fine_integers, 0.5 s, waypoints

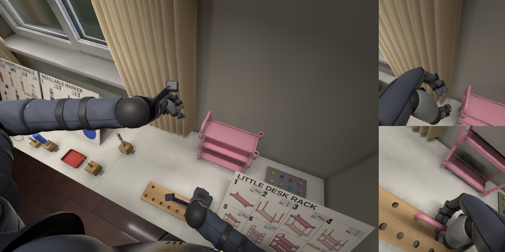R 290 21 68, -15 13 -98, 96 -23 -18, 17, tips 15 30 124, 24 63 125, 6 62 125, -10 40 66, -21 39 59. L 497 110 409, 25 -53 -81, -91 -42 0, 24, tips 15 -28 124, 24 -66 125, 7 -66 125, -10 -40 66, -21 -39 59. Base. Camera 123 13 846, 59 10 -80, 18 -98 0
28974,2142,6760,-23246,-18077,599,1685,1475,3044,12391,2375,6253,12513,585,6205,12506,-954,4006,6625,-2127,3854,5948,49701,10984,40934,22794,-14612,7447,2358,1532,-2778,12407,2389,-6639,12516,681,-6632,12539,-988,-4013,6603,-2131,-3881,5936,0,0,0

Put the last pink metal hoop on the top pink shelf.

28984,2153,6776,-23248,-18077,605,642,1485,3356,12399,2378,5495,12521,586,5623,12530,-957,3998,6625,-2079,3859,5895,49703,10994,40930,22795,-14610,7447,2365,1484,-2730,12475,2387,-6644,12515,679,-6638,12536,-996,-4019,6570,-2105,-3892,5898,-5,0,-2
